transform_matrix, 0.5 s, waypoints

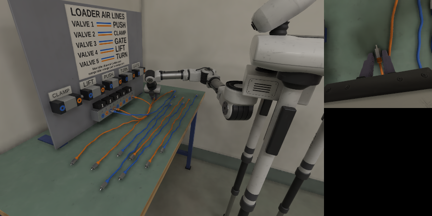R 798 -299 15, 11 -49 -87, -97 -23 1, 21. Base. Camera 276 750 503, 36 -82 -44, -91 -41 2
matrix: 0.203 -0.973 0.111 0.798 -0.841 -0.231 -0.489 -0.299 0.502 0.006 -0.865 0.015; gripper: 0.021
base: 0.000 0.000 0.000

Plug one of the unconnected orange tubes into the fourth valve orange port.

matrix: 0.217 -0.969 0.115 0.798 -0.839 -0.246 -0.485 -0.296 0.499 0.009 -0.867 0.026; gripper: 0.000
